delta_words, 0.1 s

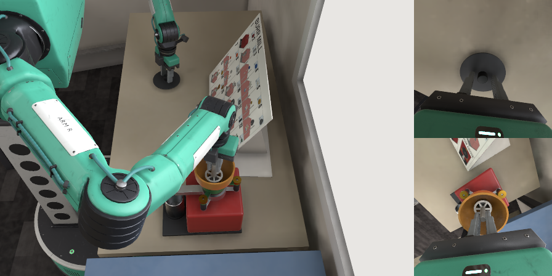R 23 892 585, 0 100 -3, 95 0 -31, 13. L -160 1119 1170, -9 99 -6, 57 0 -82, 40. Base. Camera 1887, 0 79 61, 100 0 0

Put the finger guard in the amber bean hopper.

R down 13 close 13 L down 1 tipaway 0 B500500500
